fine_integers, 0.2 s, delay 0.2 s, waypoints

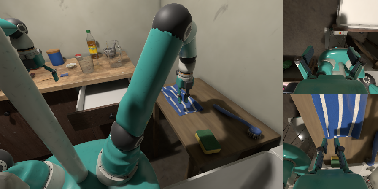R 248 -523 933, -7 1 -100, -13 -99 0, 20. L 423 125 1082, 0 0 -100, 0 -100 0, 96. Camera -231 -185 1367, 80 -19 -57, -27 -96 -6
24819,-52264,93303,-31248,1980,1033,2029,42273,12524,108242,31408,7,-14,9600

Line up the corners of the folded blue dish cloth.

24229,-51050,88688,-31388,881,36,2029,42271,12495,108247,31406,6,-5,9600
